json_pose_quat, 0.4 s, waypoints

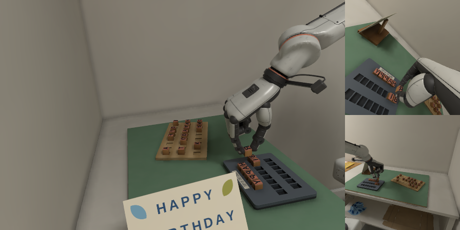R 529 -97 89, -9 -16 -98, 98 -19 -6, 5, tips 21 46 176, 23 82 178, 9 63 90, -14 59 81, -31 59 73. Base. Camera 890 456 431, -25 -91 -34, -95 30 -9
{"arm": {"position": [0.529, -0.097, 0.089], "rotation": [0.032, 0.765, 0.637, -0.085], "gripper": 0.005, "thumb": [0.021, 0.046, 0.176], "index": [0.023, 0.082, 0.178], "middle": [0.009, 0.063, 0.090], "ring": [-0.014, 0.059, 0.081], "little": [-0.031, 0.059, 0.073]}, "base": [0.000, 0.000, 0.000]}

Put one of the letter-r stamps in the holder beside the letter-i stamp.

{"arm": {"position": [0.509, -0.068, 0.079], "rotation": [0.025, 0.748, 0.655, -0.104], "gripper": 0.000, "thumb": [0.023, 0.064, 0.171], "index": [0.026, 0.064, 0.172], "middle": [0.009, 0.063, 0.089], "ring": [-0.014, 0.061, 0.079], "little": [-0.030, 0.059, 0.073]}}
